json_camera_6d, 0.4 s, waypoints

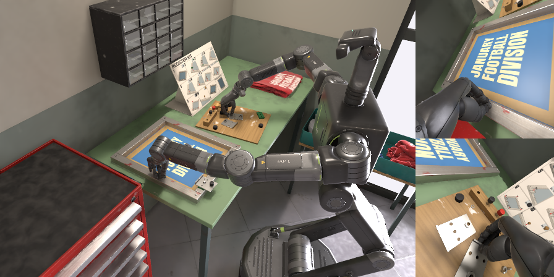R 119 -133 1726, 16 79 59, -98 8 16, 0, tips 15 39 125, 24 53 125, 6 54 125, -10 40 60, -20 39 55. L -187 156 1308, -1 88 48, 33 46 -83, 0, tips 12 -44 123, 21 -45 123, 5 -49 124, -12 -51 122, -28 -88 110. Base. Camera 975, 5 -79 -61
{"right": {"position": [0.119, -0.133, 1.726], "rotation": [-0.080, 0.610, -0.789, -0.984, 0.076, 0.158], "gripper": 0.000, "thumb": [0.015, 0.039, 0.125], "index": [0.024, 0.053, 0.125], "middle": [0.006, 0.054, 0.125], "ring": [-0.010, 0.040, 0.060], "little": [-0.020, 0.039, 0.055]}, "left": {"position": [-0.187, 0.156, 1.308], "rotation": [0.944, -0.153, 0.291, 0.329, 0.458, -0.826], "gripper": 0.000, "thumb": [0.012, -0.044, 0.123], "index": [0.021, -0.045, 0.123], "middle": [0.005, -0.049, 0.124], "ring": [-0.012, -0.051, 0.122], "little": [-0.028, -0.088, 0.110]}, "base": [0.000, 0.000, 0.000]}

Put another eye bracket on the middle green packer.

{"right": {"position": [0.117, -0.152, 1.695], "rotation": [-0.097, 0.608, -0.788, -0.982, 0.070, 0.175], "gripper": 0.000, "thumb": [0.016, 0.053, 0.120], "index": [0.023, 0.047, 0.123], "middle": [0.005, 0.049, 0.123], "ring": [-0.010, 0.040, 0.058], "little": [-0.021, 0.040, 0.052]}, "left": {"position": [-0.184, 0.173, 1.315], "rotation": [0.944, -0.164, 0.285, 0.328, 0.447, -0.832], "gripper": 0.001, "thumb": [0.021, -0.082, 0.098], "index": [0.019, -0.026, 0.112], "middle": [0.005, -0.038, 0.118], "ring": [-0.012, -0.051, 0.122], "little": [-0.027, -0.087, 0.110]}, "base": [0.000, 0.000, 0.000]}
